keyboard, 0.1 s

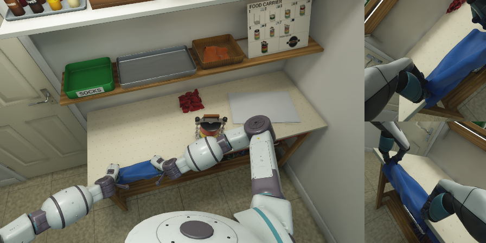R -167 1191 496, -4 100 5, -65 -6 76, 0, tips 18 47 155, 27 59 153, 6 61 154. L -420 1195 450, -17 98 4, 13 7 -99, 0, tips 22 -45 154, 32 -63 155, 6 -59 153. Base. Camera 2036, -2 81 58, 100 2 0

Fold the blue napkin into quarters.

R> f3 w2 L> f3
